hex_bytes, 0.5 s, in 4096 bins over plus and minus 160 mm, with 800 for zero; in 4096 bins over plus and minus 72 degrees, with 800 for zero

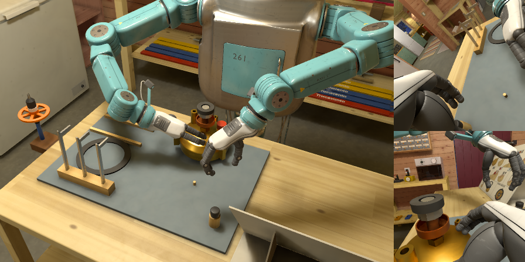R -1 707 850, 61 66 44, 66 -10 -75, 65, tips 19 8 125, 21 86 126, 6 89 125. L 73 652 662, 0 100 -3, 93 1 37, 51, tips 15 -14 124, 21 -80 125, 4 -80 125. Base. Camera 792, 1 64 77, 100 -1 0

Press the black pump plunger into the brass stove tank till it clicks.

80080080080080080055180080080080080080080080080051D5F99DD7EF7F7655784800800800800800800800800800800800800
